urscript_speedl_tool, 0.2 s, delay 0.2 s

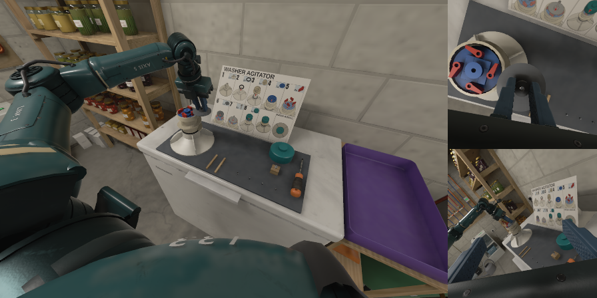R 373 127 140, -52 7 85, 81 35 47, 110. L -84 289 528, 12 95 28, 92 -1 -39, 21. Camera 1350, 0 70 72, 100 0 0

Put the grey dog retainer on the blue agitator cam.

speedl(in_tool([0.000, 0.000, 0.000, 0.00, 0.00, 0.00]), a=5) # right
rq_move(0) # right
speedl(in_tool([0.000, -0.020, 0.004, 0.00, 0.00, 0.00]), a=5) # left
rq_move(230) # left
